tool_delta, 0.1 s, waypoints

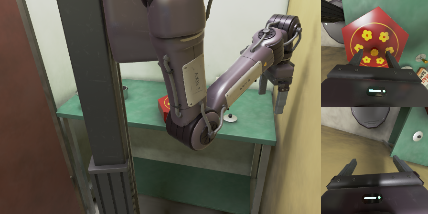R 303 394 692, 0 100 0, -5 0 100, 110. L 66 544 1039, 0 100 0, 30 0 96, 68. Base. Camera 642, -3 50 86, 100 5 0

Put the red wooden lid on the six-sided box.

R500499500500500500500 L500500437500500500500 B500500500
